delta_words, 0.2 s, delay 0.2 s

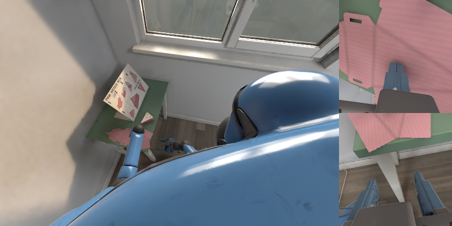R -74 907 236, -80 57 18, 22 0 98, 60. L -274 884 286, -35 93 8, 91 36 -20, 0. Base. Camera 899, 0 86 51, 100 0 0

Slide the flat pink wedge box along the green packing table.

R away 1 tipaway 0 L right 27 down 6 near 11 tipaway 0 open 5 B500500500
